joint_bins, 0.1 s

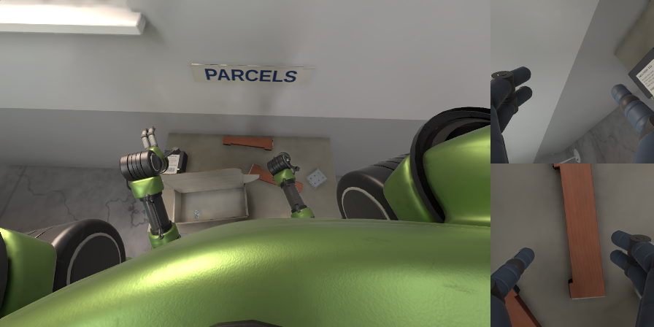R joints -6 -22 105 -34 -60 -129, 349 -254 910, -8 -8 -99, -81 58 2, 83, tips 0 -51 146, 12 49 147, -12 49 147. L joints 2 -18 142 -2 -100 9, 473 254 1201, 88 15 -45, -44 -11 -89, 87, tips 0 52 146, 12 -52 147, -12 -52 147. Torso joints 834. Base. Head -12 69. Camera 87 -11 1814, 35 -7 -93, -20 -98 0

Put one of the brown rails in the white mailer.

131 125 129 134 138 123 169 128 128 128 128 128 128 128 128 128 128 128 128 128 128 128 178 128 128 128 128 128 128 128 128 128 128 128 128 128 128 128
